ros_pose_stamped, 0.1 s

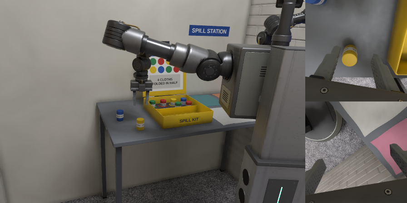R 410 -109 1080, 0 0 -100, 100 -8 0, 110. L 288 542 934, 3 0 -100, 18 -98 0, 53. Base. Camera -847 469 1340, 94 1 -33, 2 -100 4
right_pose: {position: {x: 0.4102, y: -0.1092, z: 1.0798}, orientation: {x: 0.736, y: 0.677, z: -0.003, w: 0.000}}
right_gripper: {position: 0.1100}
left_pose: {position: {x: 0.2879, y: 0.5421, z: 0.9341}, orientation: {x: 0.996, y: 0.093, z: 0.014, w: 0.000}}
left_gripper: {position: 0.0531}
base: {forward: 0.0000, left: 0.0000, turn_left: 0.000}

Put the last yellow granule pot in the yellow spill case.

right_pose: {position: {x: 0.4095, y: -0.1093, z: 1.0803}, orientation: {x: 0.737, y: 0.676, z: -0.003, w: 0.001}}
left_pose: {position: {x: 0.2528, y: 0.5397, z: 0.9188}, orientation: {x: 0.990, y: 0.138, z: 0.000, w: -0.001}}
base: {forward: -0.0001, left: 0.0000, turn_left: 0.001}
